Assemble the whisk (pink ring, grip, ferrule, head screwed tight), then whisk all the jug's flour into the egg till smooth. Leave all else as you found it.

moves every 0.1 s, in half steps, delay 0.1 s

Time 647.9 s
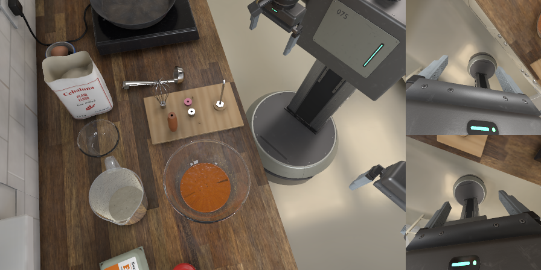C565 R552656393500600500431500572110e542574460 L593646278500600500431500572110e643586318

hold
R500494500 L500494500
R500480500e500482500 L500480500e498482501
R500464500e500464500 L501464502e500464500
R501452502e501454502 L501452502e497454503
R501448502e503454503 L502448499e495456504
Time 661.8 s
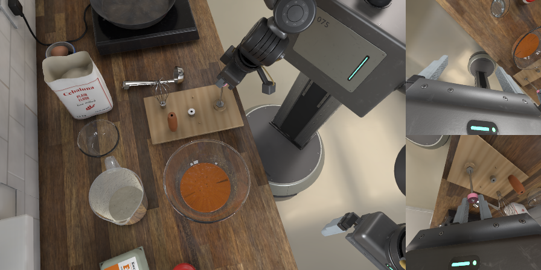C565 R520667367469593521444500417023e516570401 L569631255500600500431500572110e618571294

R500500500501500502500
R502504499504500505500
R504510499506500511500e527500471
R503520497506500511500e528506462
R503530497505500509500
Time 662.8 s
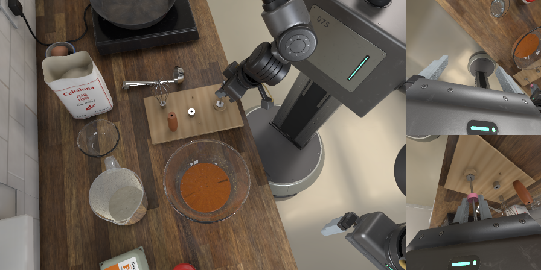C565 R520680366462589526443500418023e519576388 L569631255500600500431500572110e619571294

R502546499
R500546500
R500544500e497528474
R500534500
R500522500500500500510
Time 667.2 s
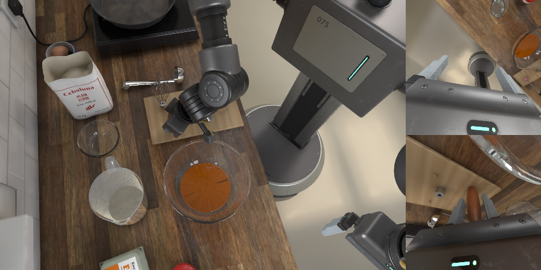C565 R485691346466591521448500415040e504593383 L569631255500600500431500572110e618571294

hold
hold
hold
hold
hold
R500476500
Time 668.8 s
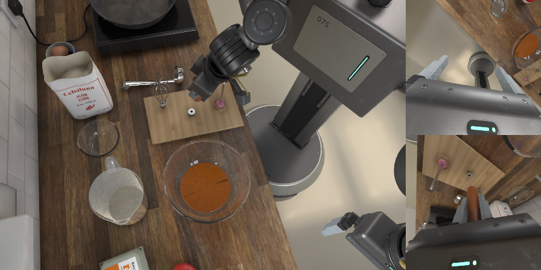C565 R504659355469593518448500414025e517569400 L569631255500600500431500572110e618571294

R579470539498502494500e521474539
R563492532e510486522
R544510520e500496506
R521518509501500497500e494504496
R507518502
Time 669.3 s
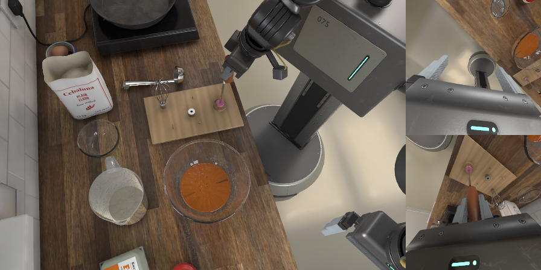C565 R522654364472594516448499415025e522563409 L569631255500600500431500572110e618571294

hold
R500504500
hold
hold
hold
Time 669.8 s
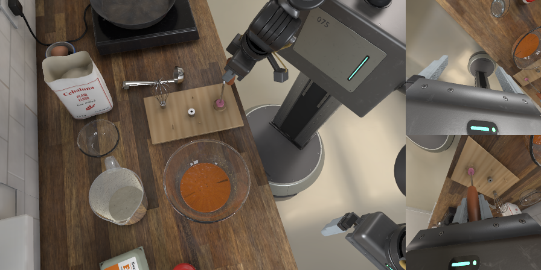C565 R523656365472595517448500415025e521564407 L569631255500600500431500572110e618571294

hold
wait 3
R498498501
R495498504
R492500507
R490500508
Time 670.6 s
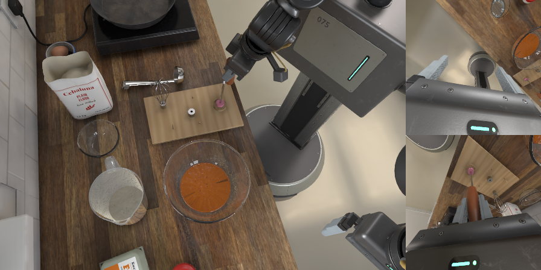C565 R523656365472595517448500415025e521564408 L569631255500600500431500572110e618571294

R489500506
R491500505
R493500505
R495502504
R497506503
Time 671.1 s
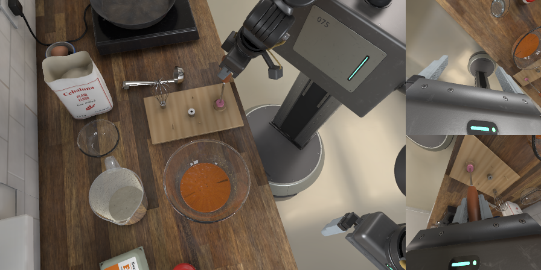C565 R520656366472595517448500415025e519564410 L569631255500600500431500572110e618571294

R499510503
R498510501
R498508501
R498508501
R499510503
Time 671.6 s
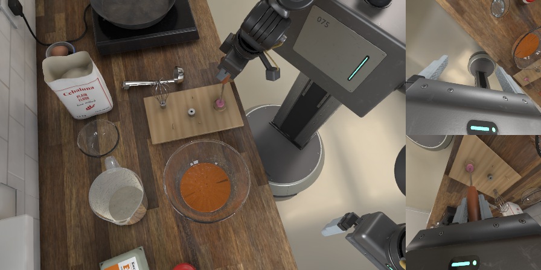C565 R520658367472595517448500415025e517565409 L569631255500600500431500572110e618571294

R497510503
R498510501
R500510500
hold
hold
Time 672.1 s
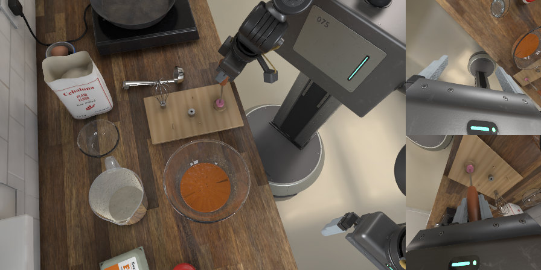C565 R519661367473595517448500415025e516567408 L569631255500600500431500572110e618571294

R500500500
R502506499504500505500
R506512498505500509500
R507520495506500511500
R505528496505500509500
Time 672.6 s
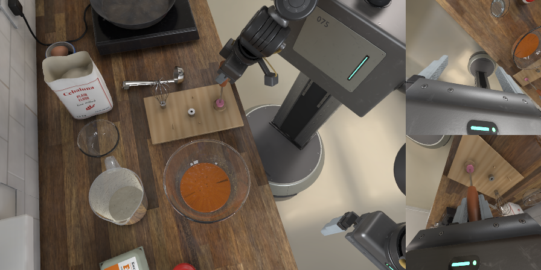C565 R520662367469593519448500415025e518567405 L569631255500600500431500572110e618571294

R504540499e504516464
R500550500e492522467
R499554503e486528467
R501554502
R502554499
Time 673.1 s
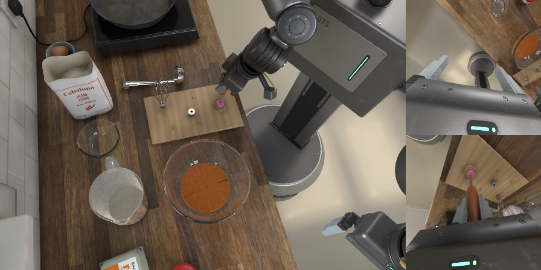C565 R520674366466592521448500415025e518572395 L569631255500600500431500572110e619571294

R500552500
R500538500
R500524500500500500510
R501512502
hold
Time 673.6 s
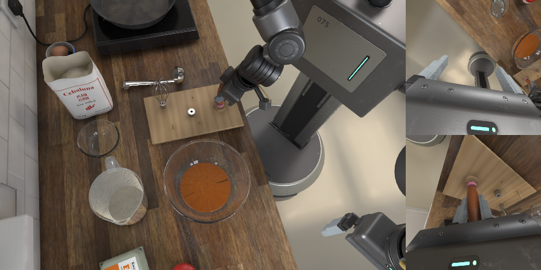C565 R520685366466592521448500415025e515579387 L569631255500600500431500572110e619571294

hold
hold
hold
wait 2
R509476495
R517450487
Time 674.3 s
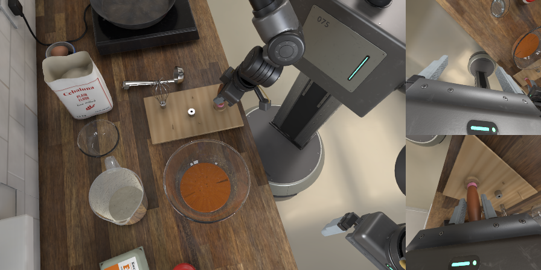C565 R520686366466592521448500415035e514580387 L569631255500600500431500572110e619571294

R526430484502492499500e541454530
R529420481503480497500e547450536
R530416478506462493500e546450543
R526414478508448493496
R521412477510440492500
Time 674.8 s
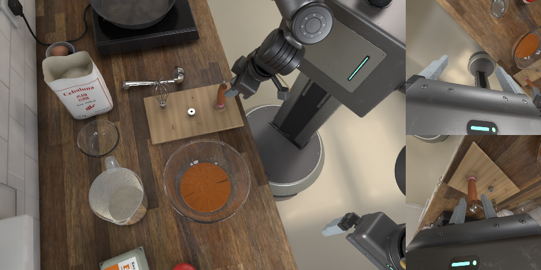C565 R527668362465592518461503408035e524569395 L569631255500600500431500572110e618571294

R519410476509436490500
R512412474509436490500
R501414474509438490500e531468550
R478420476511436490500
R457428477510436492500
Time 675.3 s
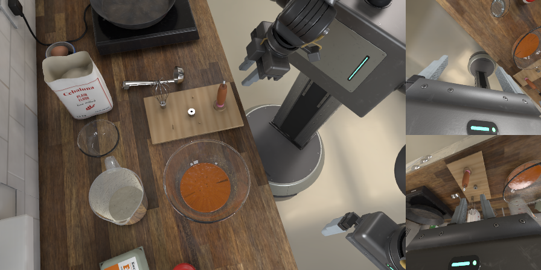C565 R531644355466594506518512402031e533558409 L569631255500600500431500572110e618571294

R436450483510438492500
R419472489509436490500e454508526
R414502498509436490500e432520523
R419530507510436492500e417530522
R436556511510436492500e411538518
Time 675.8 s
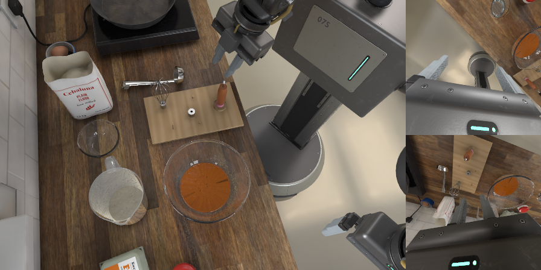C565 R514633351474597497570516430031e526558418 L569631255500600500431500572110e619571294

R454574513510436492500
R471584513509438490500
R483590511509436490500
R489592510509436490500
R491592510509438490500
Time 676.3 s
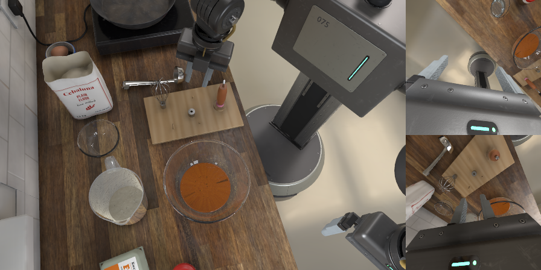C565 R502653355486599494598513482031e505569421 L569631255500600500431500572110e619571294

R493592511509438490500
R495590510509438490500
R495586510507440491500e452556479
R495578510506448493500e460554479
R496560508505464496500e472540483
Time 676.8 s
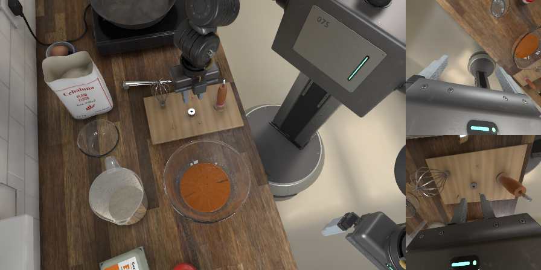C565 R500677357497600498592503539031e492582416 L569631255500600500431500572110e619571294

R499540503503482497500e480532486
R500518500502492499500e487520494
R500506500500498500500e495508498
hold
hold
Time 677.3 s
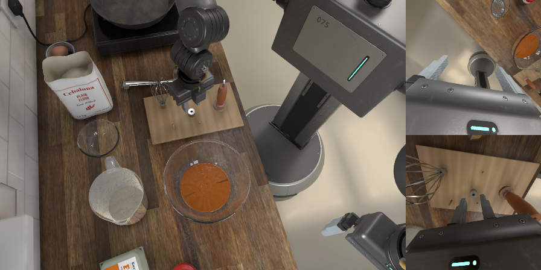C565 R499687358500600500583500555031e487590413 L569631255500600500431500572110e618571294

hold
hold
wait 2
R501516502
R500534500
R500546500
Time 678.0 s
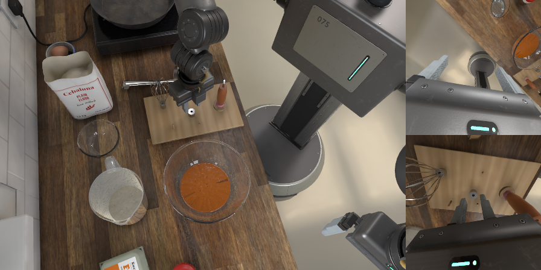C565 R500689358500600500584500555031e487590413 L569631255500600500431500572110e619571294

R500544500
R500534500
R500520500e488522496
R501508502
hold
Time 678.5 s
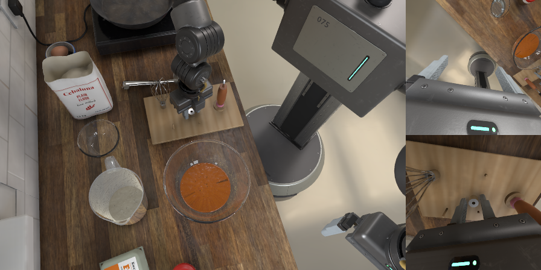C565 R499698358500600500584500555031e484597410 L569631255500600500431500572110e618571294

R500500500
R502500499500500500469
hold
R500500500
hold
hold
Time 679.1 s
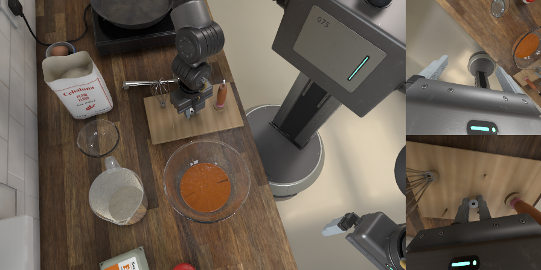C565 R500698358500600500584500555020e483598410 L569631255500600500431500572110e618571294

hold
R500484500
R503466501
R510446503503500501500
R516430509503500503500
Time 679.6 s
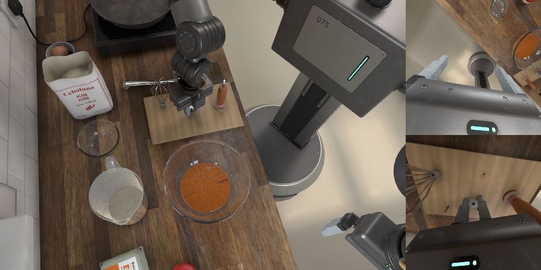C565 R500693358500600500584500555020e484596411 L569631255500600500431500572110e618571294

R524414512503500503500
R529406515505500502500
R534404517505500502500e549436522
R539410520506500504500
R548422525505500502500
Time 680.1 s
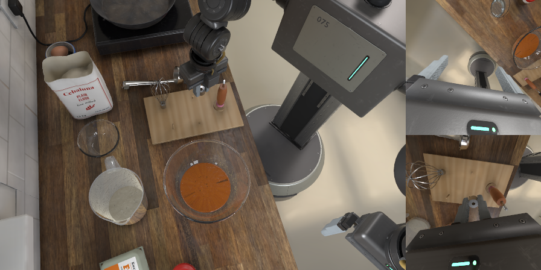C565 R507670362497600504584501555020e493581417 L569631255500600500431500572110e618571294

R555442529507500502500
R547472523
R533500515503500501500
R515514507
R505516502
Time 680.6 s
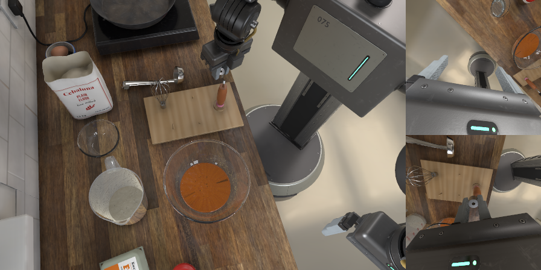C565 R518660367495600507584500555020e501573421 L569631255500600500431500572110e618571294

hold
R500502500
R500500500
hold
hold
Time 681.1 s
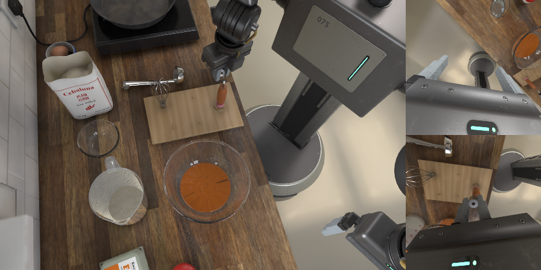C565 R519662368495600507584500555020e500573420 L569631255500600500431500572110e618571294

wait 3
R502500499
R504500499
R507500495
R507500495
R507500495
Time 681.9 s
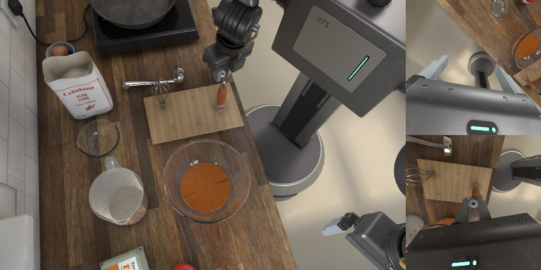C565 R519662367495600507584500555020e500573419 L569631255500600500431500572110e618571294

R508502497
R508502497
R506504498
R503506497
R502508499
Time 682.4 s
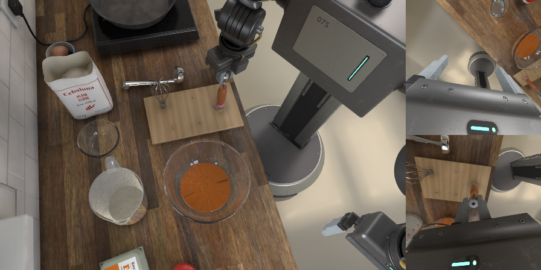C565 R521663366495600507584500555020e501573418 L569631255500600500431500572110e618571294

R500510500
R502510499
R501510497
R501508497e504500492
R501510497e502500495
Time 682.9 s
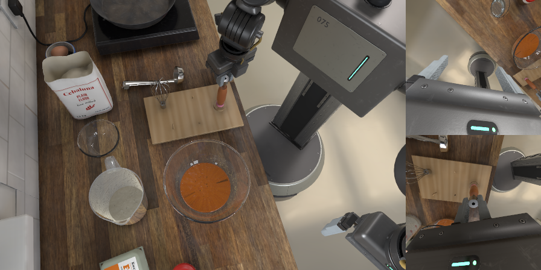C565 R521666366495600507584500555020e500575416 L569631255500600500431500572110e618571294

R502510499
R501510502
R499510503497500497500
R499510503492500495500
R499510503491500493500
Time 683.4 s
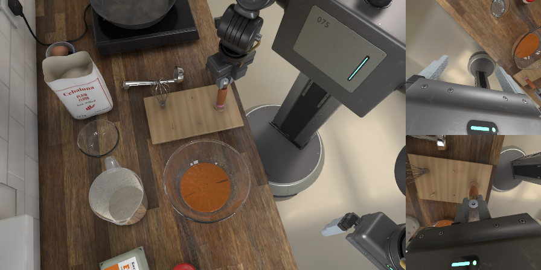C565 R521669366496600506584500555020e499576416 L569631255500600500431500572110e618571294

R499508503491500493500
R499510503
R501510502497500499500
R500508500500500500510
hold
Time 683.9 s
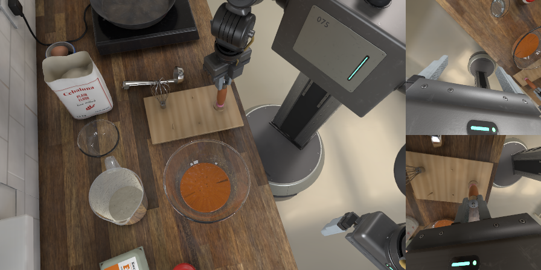C565 R521671366500600500584500555020e494579420 L569631255500600500431500572110e618571294

R500502500
hold
hold
hold
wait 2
R498472501
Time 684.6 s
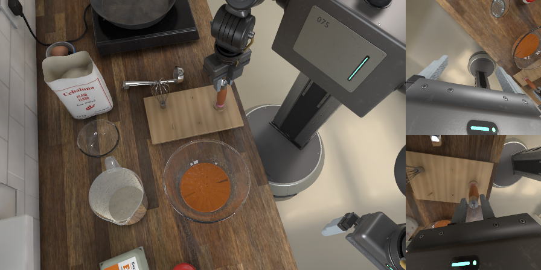C565 R521672366500600500584499555030e494579419 L569631255500600500431500572110e618571294

R491444499500496500500
R464434496498480501500
R434442495500460500540e513480536
R409458495500444500540e508486527
R397474493500438500540
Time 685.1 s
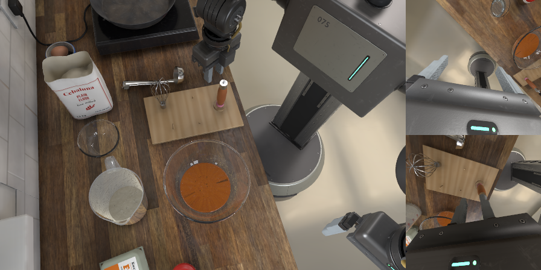C565 R511658365500600500571500571030e497575426 L569631255500600500431500572110e618571294

R390490496501434502540
R390502498501434502531
R399512499501438502500
R410522499498444501500
R442530500498460501500
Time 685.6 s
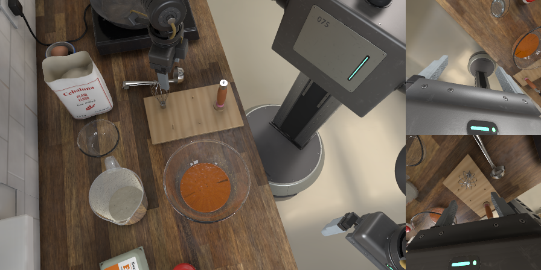C565 R484657365501600500521500598078e495576427 L569631255500600500431500572110e619571294

R475532501501478502500e477526496
R494520500
hold
R502500499
hold
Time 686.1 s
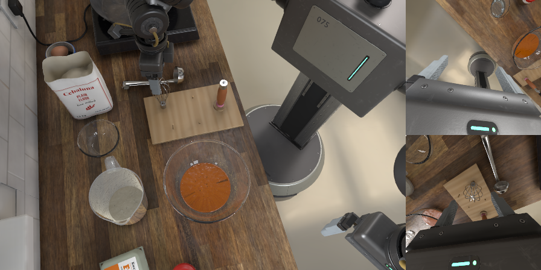C565 R478662365500600500506500600078e491580426 L569631255500600500431500572110e618571294

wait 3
R500500500
hold
hold
R499518498500502500500
R499538498500504500500
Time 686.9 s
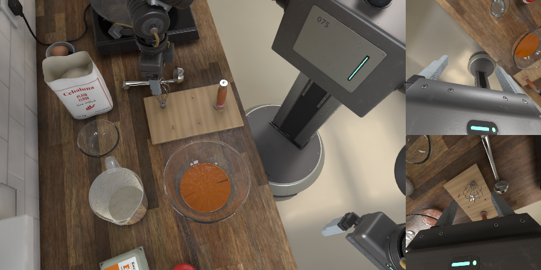C565 R478663364500600500507500600078e491580426 L569631255500600500431500572110e618571294

R499548498
R498552501
R500552500
R501550502
R500538500e477532500
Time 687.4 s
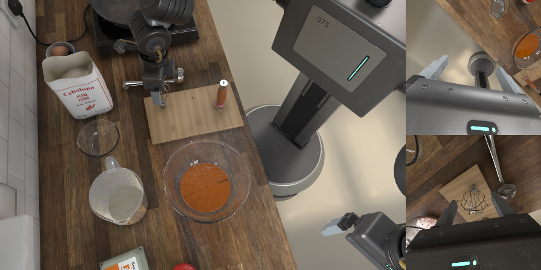C565 R478676364500600500508500600078e486587424 L569631255500600500431500572110e618571294

R500522500e479528501
R500510500
hold
hold
R502498499498500501460
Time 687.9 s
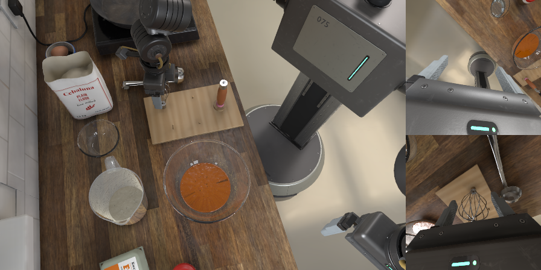C565 R478681364500600500508500600078e482592424 L569631255500600500431500572110e619571294

R500500500500500500460
R500500500500500500460
R500500500500500500460
R500498500500500500460
R500498500500500500490
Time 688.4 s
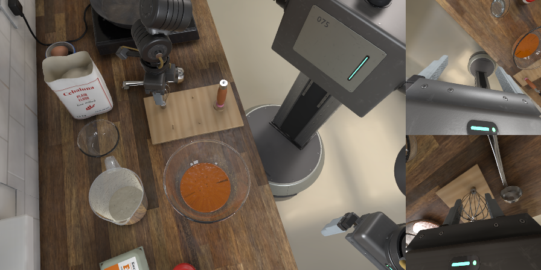C565 R478681364500600500508500600052e482592424 L569631255500600500431500572110e619571294

R500500500500500500490
R500500500500500500490
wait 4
R500484500
R503468501
R509452501
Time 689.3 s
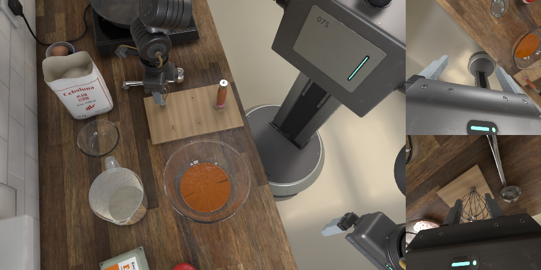C565 R478678364500600500508500600052e483592424 L569631255500600500431500572110e619571294

R520440501
R539426501
R556416503
R567416503
R574418504
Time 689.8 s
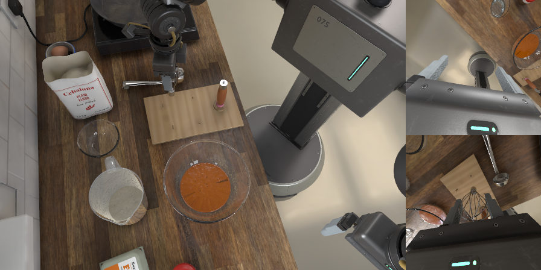C565 R487660365500600500508500600052e489582427 L569631255500600500431500572110e618571294

R581424504e556444513
R583432505e563442515
R589446505e552456513
R591464505e535472508
R570490504
